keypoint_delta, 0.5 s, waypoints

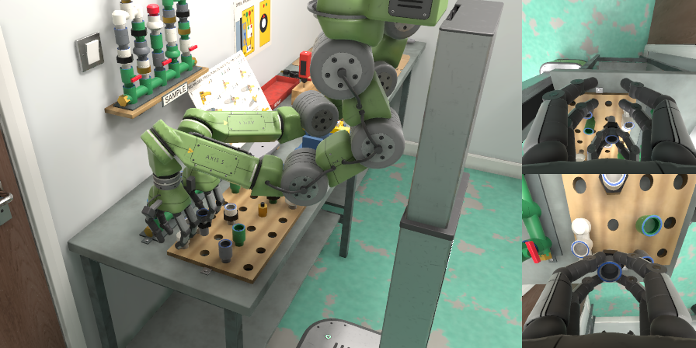R -153 791 1081, -1 100 0, 90 0 -44, 9, tips 19 -12 146, 18 14 145, -18 15 146, -18 -15 146. L -206 757 944, 0 100 -1, -90 0 44, 31, tips 18 24 146, 18 -24 146, -18 -24 146, -18 24 147. Base. Camera 904, 0 53 85, 100 0 0

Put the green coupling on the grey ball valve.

R493447631509501497492501506t499508497i500489495m500486494r500514494 L553535621495500504503500500t500500500i500500500m500500500r500501500 B500500500
